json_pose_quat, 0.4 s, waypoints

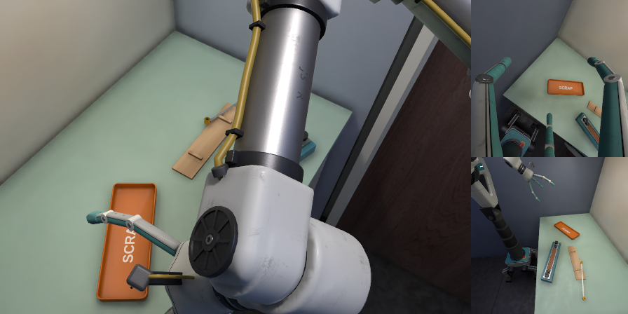R 435 117 342, 64 17 -74, 18 -98 -7, 175, tips 0 -96 200, 83 48 200, -83 48 200. Base. Camera 250 208 881, 26 -51 -82, -86 -51 5
{"arm": {"position": [0.435, 0.117, 0.342], "rotation": [0.065, -0.931, -0.075, -0.351], "gripper": 0.175, "thumb": [0.000, -0.096, 0.200], "index": [0.083, 0.048, 0.200], "middle": [-0.083, 0.048, 0.200]}, "base": [0.000, 0.000, 0.000]}

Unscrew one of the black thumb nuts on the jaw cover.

{"arm": {"position": [0.486, 0.034, 0.305], "rotation": [0.110, -0.934, 0.152, -0.303]}}
